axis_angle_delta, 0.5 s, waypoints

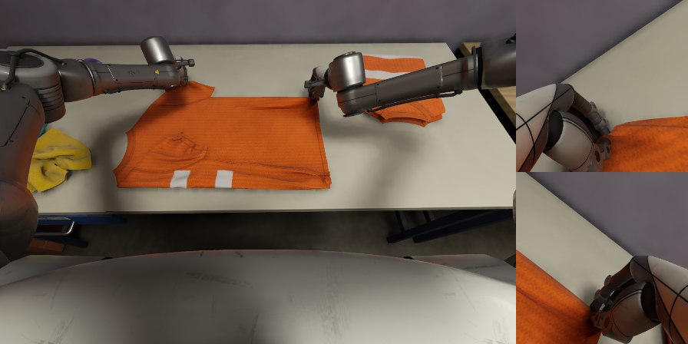R 705 -198 889, 9 0 -100, 100 2 9, 0, tips 19 49 131, 27 63 135, 7 62 135, -11 56 131. L 834 293 835, 2 0 -100, -99 -16 -2, 1, tips 19 -49 127, 24 -64 132, 6 -69 132, -11 -72 131. Base. Head 0 62. Camera 122 0 1434, 46 0 -89, 0 -100 0

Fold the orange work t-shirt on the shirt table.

right position: 0.1 0.0 0.0; rotation: 0.07 1.00 0.02 0.8; thumb: 0.2 2.4 -1.3; index: -0.4 -1.9 -0.8; middle: -0.1 -1.0 -0.5; ring: 0.0 0.0 0.0
left position: -0.4 0.0 0.0; rotation: 0.13 -0.98 0.12 0.6; gripper: 0.4; thumb: -0.2 0.6 0.4; index: 0.0 0.3 0.1; middle: 0.0 0.3 0.2; ring: 0.0 0.8 0.0
base: 0.0 0.0 0.0
head: -0.4 -0.4
